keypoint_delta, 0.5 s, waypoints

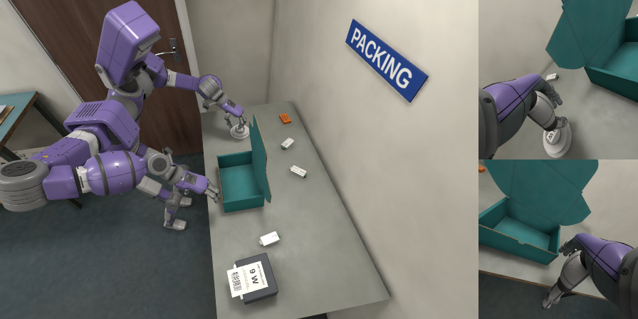R -168 710 405, 0 100 0, 100 0 -10, 96, tips 15 -12 123, 21 106 124, 4 106 125, -13 107 122. L -48 726 783, 0 100 0, -98 0 19, 28, tips 15 -25 124, 21 -68 126, 4 -68 125, -12 -69 122. Base. Camera 848, -3 78 62, 100 4 0

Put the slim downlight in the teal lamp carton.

R500500500i500500500m500500500r500500500 L520533580460501511540501490t500521500i500479500m500479500r500480500 B500500500
